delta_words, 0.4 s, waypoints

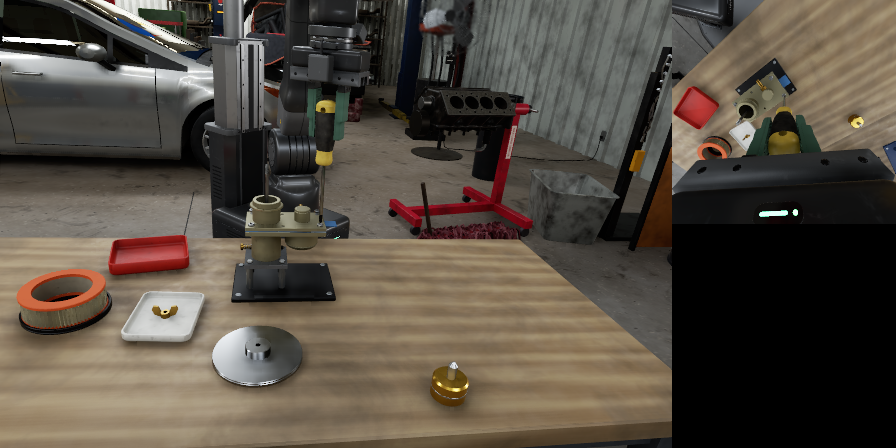R -5 147 730, 0 100 0, 92 0 -39, 32. Base. Camera 439, 3 39 92, 100 -7 0

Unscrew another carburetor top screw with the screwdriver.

R near 2 cw 53 close 10 B500500500
